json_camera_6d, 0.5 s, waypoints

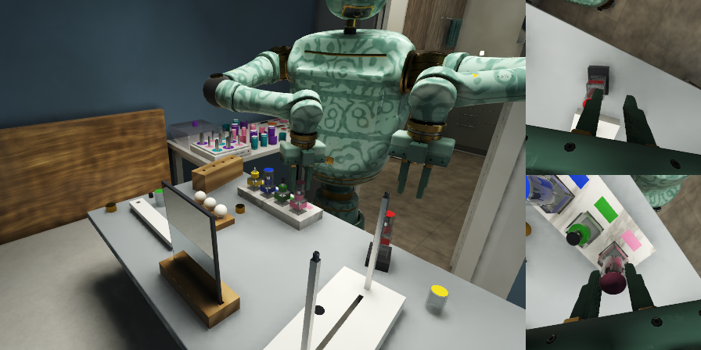R 100 29 843, -2 91 41, 97 -8 23, 30. L 322 32 676, -3 92 40, 81 25 -53, 28. Base. Camera 1275, 2 -91 -41
{"right": {"position": [0.100, 0.029, 0.843], "rotation": [-0.241, -0.406, 0.882, 0.970, -0.081, 0.228], "gripper": 0.030}, "left": {"position": [0.322, 0.032, 0.676], "rotation": [0.583, -0.311, 0.751, 0.812, 0.253, -0.525], "gripper": 0.028}, "base": [0.000, 0.000, 0.000]}

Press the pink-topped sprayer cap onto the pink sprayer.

{"right": {"position": [0.100, 0.039, 0.847], "rotation": [-0.241, -0.405, 0.882, 0.970, -0.081, 0.229], "gripper": 0.000}, "left": {"position": [0.322, 0.032, 0.676], "rotation": [0.583, -0.311, 0.751, 0.812, 0.253, -0.525], "gripper": 0.028}, "base": [0.000, 0.000, 0.000]}
